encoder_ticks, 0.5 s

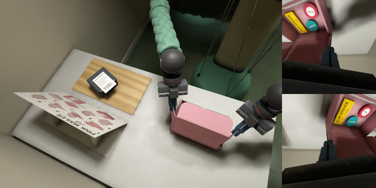R joints 29 29 -38 97 39 -72 2, 834 -142 972, 41 29 -86, -59 81 -1, 2. L joints 46 39 -69 103 35 -64 42, 801 112 971, 49 -18 -85, 35 94 0, 2. Torso joints 932. Base. Camera 1110 -48 1671, -34 -31 -89, -54 84 -9
2380,2377,1620,3157,2492,1227,2065,2,2575,2492,1265,3221,2449,1315,2528,2,932,0,0,2048

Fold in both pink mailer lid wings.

2305,2327,1646,3214,2254,1234,2317,0,2520,2436,1283,3243,2231,1192,2795,0,933,0,0,2048
